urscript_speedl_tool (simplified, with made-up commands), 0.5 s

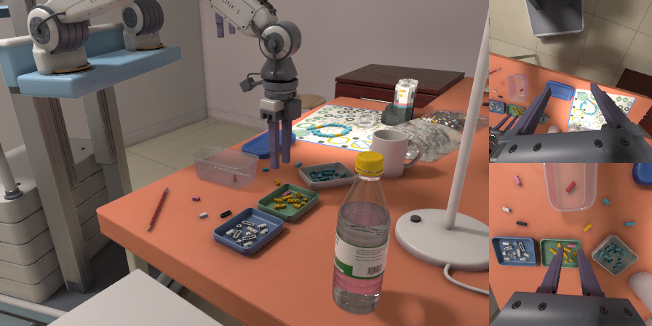R 64 336 751, 0 100 0, 68 0 73, 27. L -55 112 1161, 0 100 0, 32 0 95, 80. Camera 1173, -1 41 91, 100 4 0

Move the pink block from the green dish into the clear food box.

right: speedl(in_tool([-0.007, 0.001, 0.029, 0.00, 0.00, 0.00]), a=5)
right: rq_move(170)
left: speedl(in_tool([0.000, 0.000, 0.000, 0.00, 0.00, 0.00]), a=5)
left: rq_move(0)
